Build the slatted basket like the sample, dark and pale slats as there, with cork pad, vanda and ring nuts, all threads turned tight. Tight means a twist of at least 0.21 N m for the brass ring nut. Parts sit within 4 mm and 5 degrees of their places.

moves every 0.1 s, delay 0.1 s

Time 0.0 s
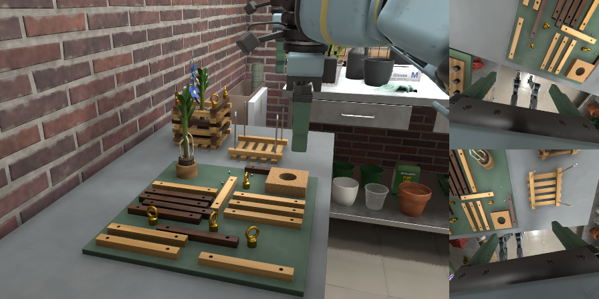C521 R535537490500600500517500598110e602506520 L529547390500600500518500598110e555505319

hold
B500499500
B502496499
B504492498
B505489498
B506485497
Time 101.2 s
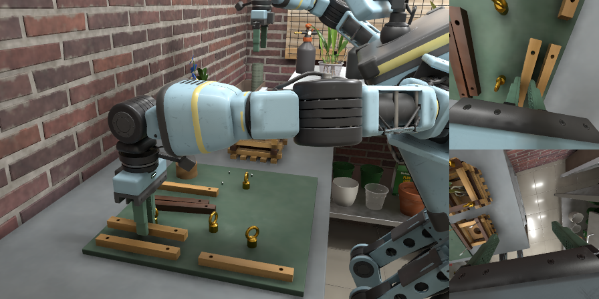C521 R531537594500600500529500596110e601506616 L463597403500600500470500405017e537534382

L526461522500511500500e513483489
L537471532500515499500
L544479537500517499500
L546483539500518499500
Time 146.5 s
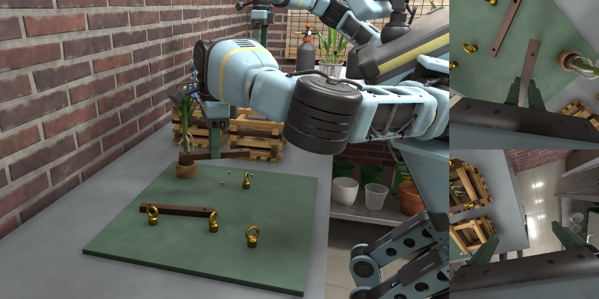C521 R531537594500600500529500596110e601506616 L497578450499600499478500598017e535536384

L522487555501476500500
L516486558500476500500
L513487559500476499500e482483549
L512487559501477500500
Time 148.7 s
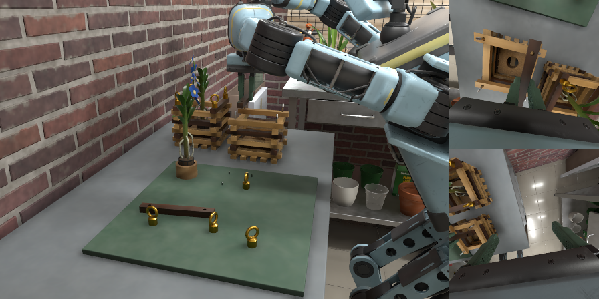C521 R531537594500600500529500596110e601506616 L516566525500600500404500528017e525519449

L490505503
L491505502
L494506501
L498506501
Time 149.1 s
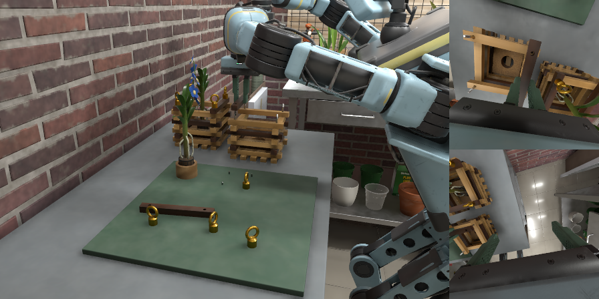C521 R531537594500600500529500596110e601506616 L512568526500600500404500528017e525521451

L500505500
L500502499
L500501499
L502501500
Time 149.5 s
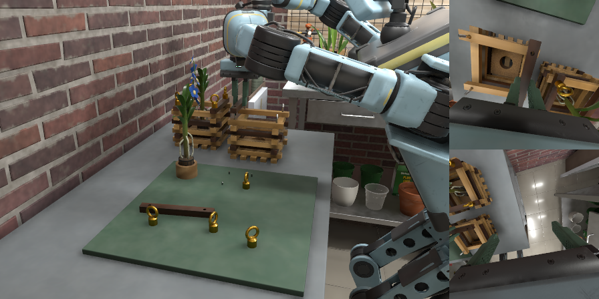C521 R531537594500600500529500596110e601506616 L512570526500600500404500528017e525522450

L501501501
L499501502
L498502501
L498503500
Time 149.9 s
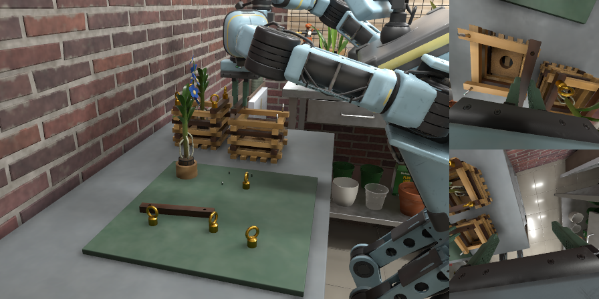C521 R531537594500600500529500596110e601506616 L512570527500600500404500528017e525522451

L499503499
L500503499
hold
hold
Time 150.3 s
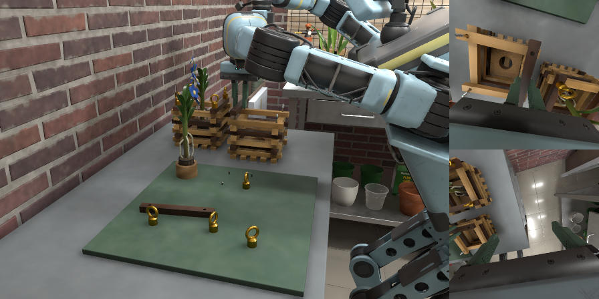C521 R531537594500600500529500596110e601506616 L512572527500600500404500528017e524523451

hold
L500504500
L500509500
L500511500
L500509500
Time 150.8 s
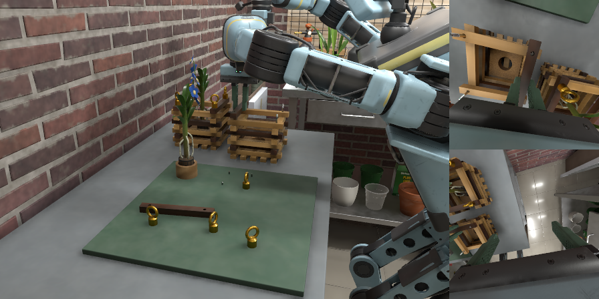C521 R531537594500600500529500596110e601506616 L512574526500600500404500528017e524524450

hold
hold
hold
L500502500500500500512
hold
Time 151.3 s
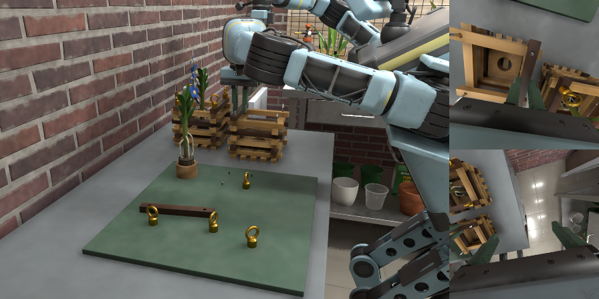C521 R531537594500600500529500596110e601506616 L512576526500600500404500528017e524525450

hold
hold
L501493500
L501482500
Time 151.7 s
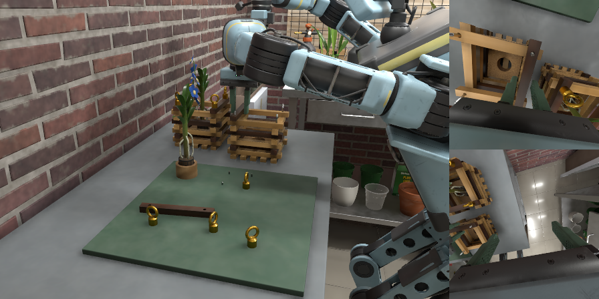C521 R531537594500600500529500596110e601506616 L512576526500600500404500528029e524525450

L502473491500504500500
L505469474500509500500
L508478457500514500500
L510495445500518500500e496499444
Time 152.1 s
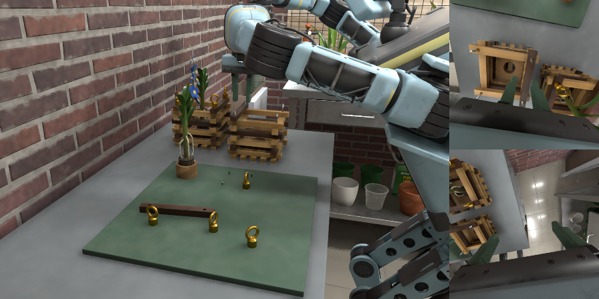C521 R531537595500600499529500596110e601506616 L514564519499600500407499537029e524520445

L511509440499520499500e498506439
L511513438499521499500e502510438
L508513438500521499500e506515439
L504514437500522500500e511517439
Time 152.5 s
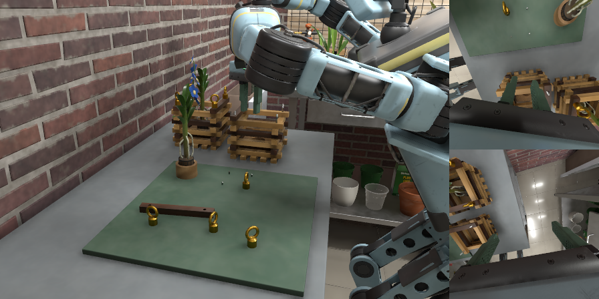C521 R531538594500600500529500596110e601506616 L518567493500600500422499563029e523522420

L497514438499523500500e516516442
L489515438499524499500
L479515441499524499500
L471514445499523500500
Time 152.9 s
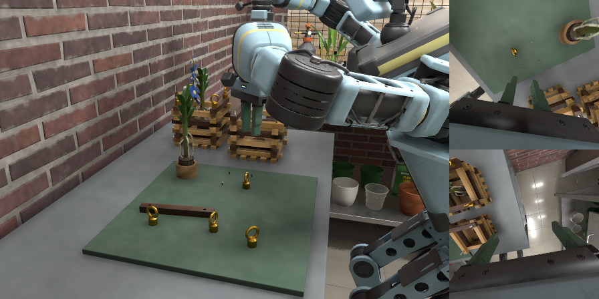C521 R531537594500600500529500596110e601506616 L516573469500600500445499584029e530530394

L464514450499523500497e518514470
L458513454500522500497e514508480
L454512458500521500500
L452512460499521500500
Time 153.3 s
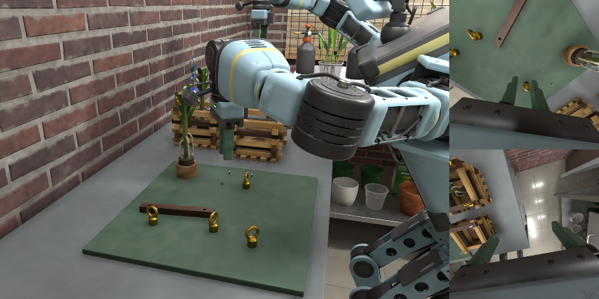C521 R531537594500600500529500596110e602506616 L499579445500600501480499598026e538536380

L451512462499521500500
L454513465500520501500
L464515472500516501500
L478518484500509501500
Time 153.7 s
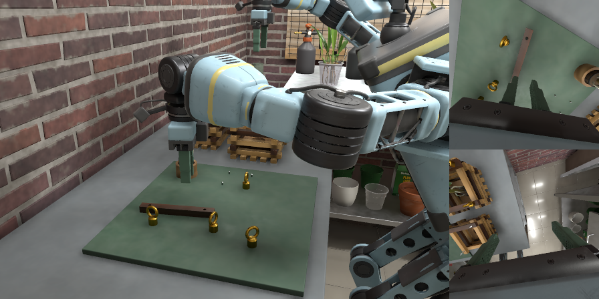C521 R531537594500600500529500596110e601506616 L481584430501600500507500600026e538539379

L490516495499504501500
L496508500
L499502501500500500500
hold
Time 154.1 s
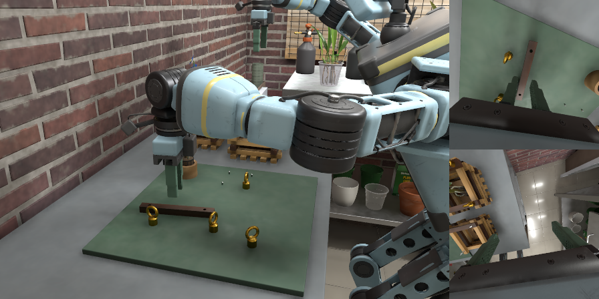C521 R531537594500600500529500596110e601506615 L475590425500600500515500599026e537542380

hold
L500507501
L500514501
L500520501
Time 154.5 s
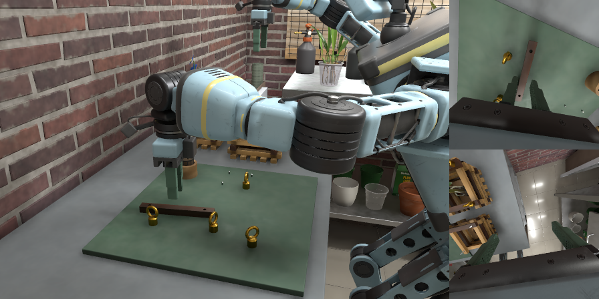C521 R531537594500600500529500596110e601506616 L475591426500600500515500599026e537542380

L500522500
L500519500e501503499
L500514500
L500507500
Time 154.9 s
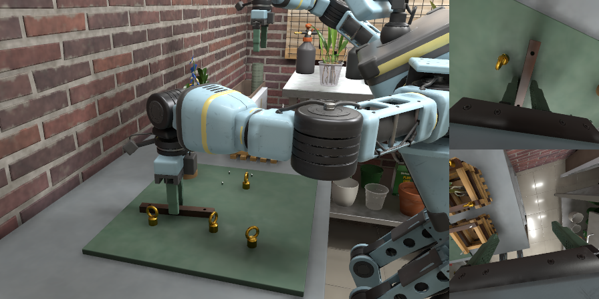C521 R531537594500600500529500596110e601506616 L475600426500600500515500599026e537545380

L500503500
hold
L500499500500500500474
hold
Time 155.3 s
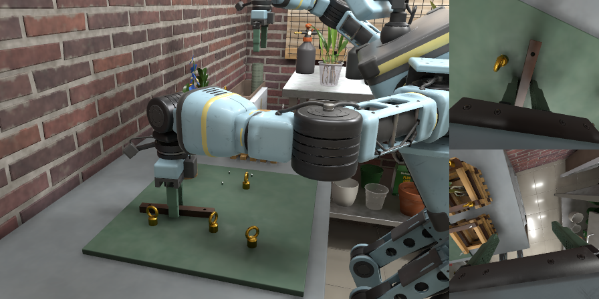C521 R531537594500600500529500596110e601506616 L475602426500600500515500599026e537545380

hold
hold
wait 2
L500489501
L503477503500499500500
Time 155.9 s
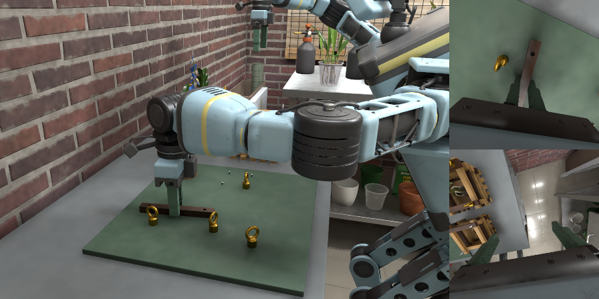C521 R531537594500600500529500596110e601506616 L475602426500600500515500599017e537545380

L514470514500493500500
L525468526500487500500
L533470535500483500500
L538472539500481500500
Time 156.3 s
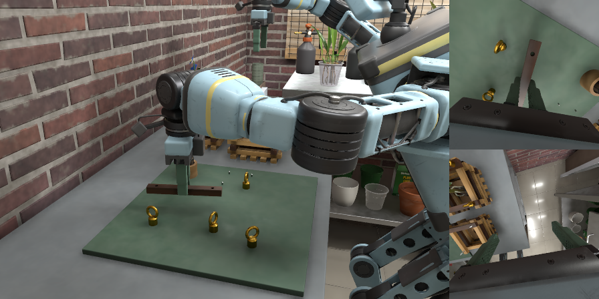C521 R531537594500600500529500596110e601506616 L480590432500600500505500600017e537541380

Re500500500 L540474540500480499500e496486508
L540474541500480499500e493484512
L540474542500480500500e491483516
L539475541500480500500
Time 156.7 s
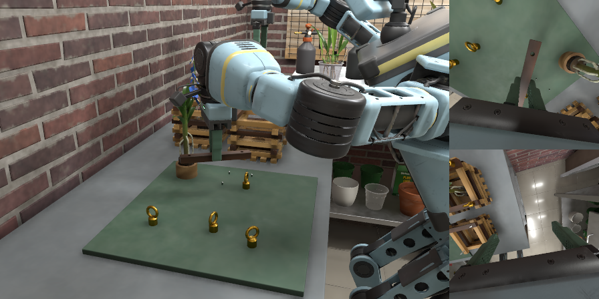C521 R531537594500600500529500596110e601506616 L497578449499600500476500597017e536536383

L540475541501480499500
L540475541501480499500
L539476543500479500500e489476532
L538479545500479500500e490474537
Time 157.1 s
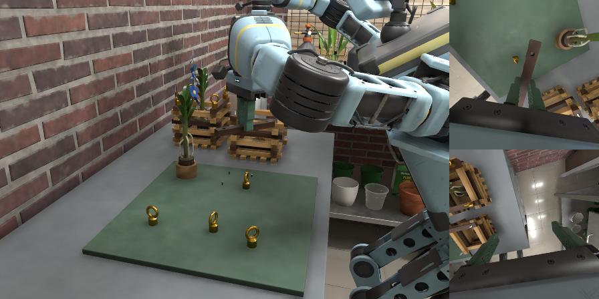C521 R531537594500600500529500596110e601506616 L513568464499600500451500587017e531528393

L537485547501478499500e491477541
L535491550501478499500e492478546
L532497552500478500500
L530503554501477500500
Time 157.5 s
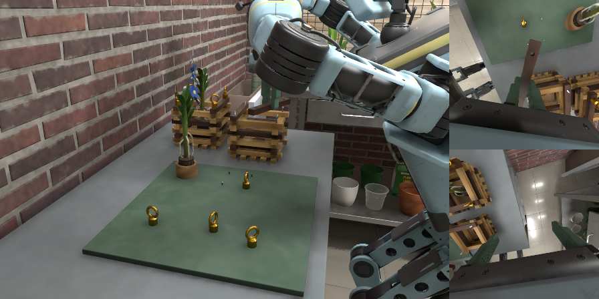C521 R531537594500600500529500596110e601506615 L531560487500600500423500564017e527517411

L526510553501478500500
L521513549501481500500e502492550
L514512538501486500500
L508509525501490500500
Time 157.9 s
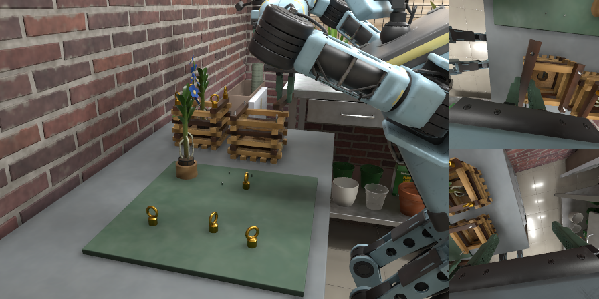C521 R531537594501600500529500596110e601506616 L543563510500600499407500537017e526512435

L503505512
hold
L500500500
hold
